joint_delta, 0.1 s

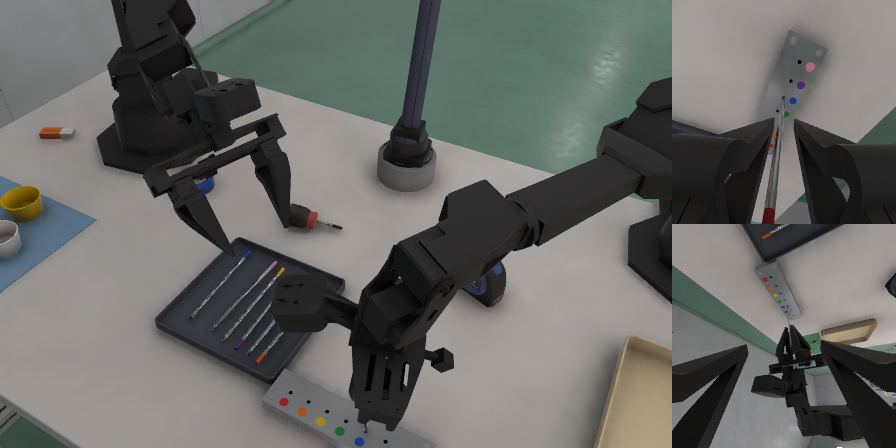R joints 44 12 88 20 39 -27, 430 -58 212, 34 61 -71, -87 50 2, 66. L joints 37 46 44 9 83 -43, 502 94 94, 0 -19 -98, 98 17 -4, 18. Camera 841 185 637, -70 -26 -66, -35 94 0

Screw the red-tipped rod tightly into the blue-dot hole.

R500500500500500500499 L517472551456449749500
